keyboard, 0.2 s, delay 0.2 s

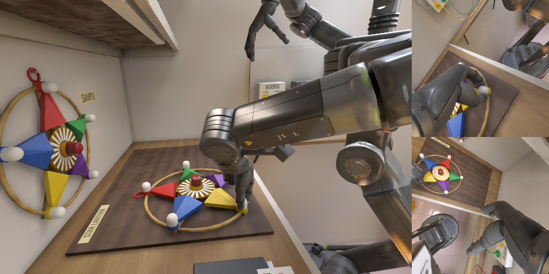R 215 -61 740, 40 91 -7, -89 40 23, 96, tips 15 -12 123, 21 106 124, 4 106 125, -13 107 122, -28 104 102. L 77 300 415, 0 100 -1, -39 -1 -92, 19, tips 15 -29 125, 24 -63 125, 6 -64 126, -10 -43 56, -22 -42 51. Base. Camera 1211, -1 31 95, 100 4 0

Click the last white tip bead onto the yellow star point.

L> r6 z10 thumb 0 5 0 index 0 -3 -1 middle 0 -2 0 ring 1 3 3 little -1 0 2
